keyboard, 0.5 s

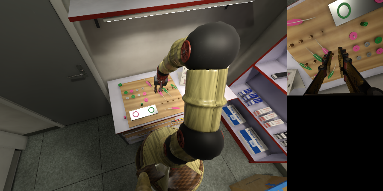R 119 751 511, -2 99 13, -100 -2 5, 19. Camera 902, 0 85 52, 100 0 0

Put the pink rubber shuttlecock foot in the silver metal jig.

> a79 f59 s10 k6 l1
